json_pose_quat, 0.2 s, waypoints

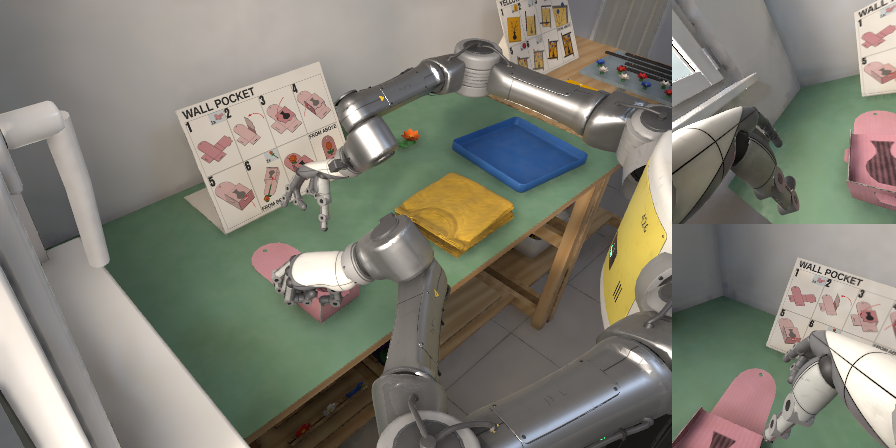R 722 -75 124, 16 30 -94, 88 -47 0, 75, tips 9 -5 134, 22 107 136, 5 66 123, -11 43 71. L 626 173 148, 23 -12 -97, -95 -24 -20, 31, tips 14 -18 123, 16 -83 124, 6 -47 80, -11 -43 72. Base. Camera 380 790 858, 23 -74 -64, -95 -31 2
{"right": {"position": [0.722, -0.075, 0.124], "rotation": [0.089, -0.844, -0.508, -0.148], "gripper": 0.075, "thumb": [0.009, -0.005, 0.134], "index": [0.022, 0.107, 0.136], "middle": [0.005, 0.066, 0.123], "ring": [-0.011, 0.043, 0.071]}, "left": {"position": [0.626, 0.173, 0.148], "rotation": [0.026, -0.778, 0.615, -0.126], "gripper": 0.031, "thumb": [0.014, -0.018, 0.123], "index": [0.016, -0.083, 0.124], "middle": [0.006, -0.047, 0.080], "ring": [-0.011, -0.043, 0.072]}, "base": [0.000, 0.000, 0.000]}

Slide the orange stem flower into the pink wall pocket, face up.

{"right": {"gripper": 0.103, "thumb": [0.008, -0.010, 0.133], "index": [0.025, 0.113, 0.135], "middle": [0.006, 0.106, 0.135]}, "left": {"middle": [0.006, -0.047, 0.081]}}
